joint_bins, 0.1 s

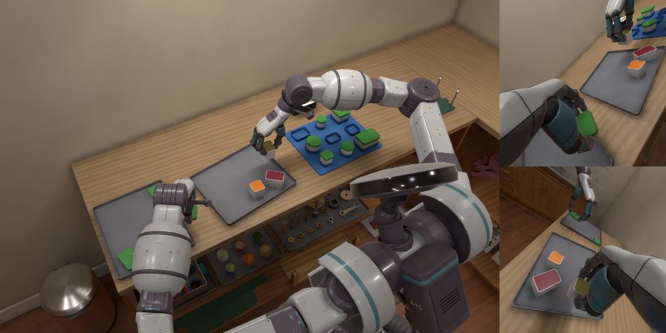R joints 133 39 -84 104 106 -63 -14, 707 12 118, 0 -1 -100, 20 98 -1, 30, tips 22 33 153, 34 83 155, 9 83 154. L joints 138 87 -85 121 94 -66 8, 624 393 119, 0 0 -100, -89 47 0, 55, tips 22 -19 153, 34 -95 154, 9 -94 155. Torso joints 274. Base. Camera -148 640 1248, 55 -35 -76, -55 -84 -1

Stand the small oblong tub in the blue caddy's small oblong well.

131 135 126 134 121 130 143 32 128 128 128 128 128 128 128 128 128 132 121 124 130 129 129 130 87 128 128 128 128 128 128 128 128 128 127 128 128 128
